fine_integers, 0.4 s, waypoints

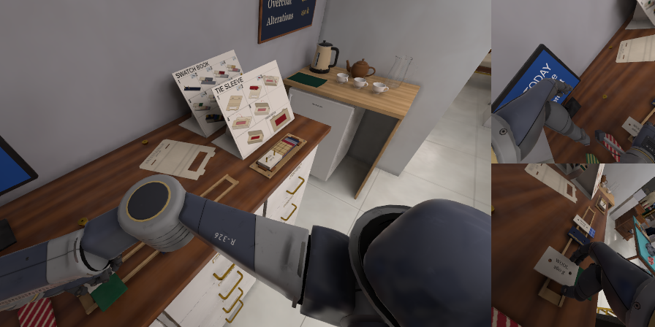R 438 162 53, 0 0 -100, 37 -93 0, 52, tips 15 12 124, 24 78 125, 7 78 125, -10 40 60, -21 40 54. L 535 258 361, 0 0 -100, -100 0 0, 96, tips 15 12 123, 21 -106 124, 4 -106 125, -13 -107 122, -28 -104 102. Base. Head -31 43. Camera 105 -39 591, 62 -38 -68, -52 -86 0
43822,16238,5310,30844,5932,21,5168,1520,1167,12425,2371,7829,12515,659,7841,12514,-963,4020,6004,-2098,3964,5398,53493,25755,36146,22201,-22190,-9,9600,1506,1202,12308,2107,-10566,12423,401,-10620,12530,-1251,-10691,12154,-2811,-10437,10222,0,0,0,-5414,7520

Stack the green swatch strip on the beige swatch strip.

46509,7717,8312,30097,9024,46,3696,1818,4912,11530,2190,5959,12164,563,6036,12014,-965,4073,5735,-2109,4062,5158,53523,25673,36165,22209,-22202,-20,9600,1506,1202,12308,2107,-10566,12423,401,-10620,12530,-1251,-10691,12154,-2811,-10437,10222,-4,-22,-2,-5410,7518
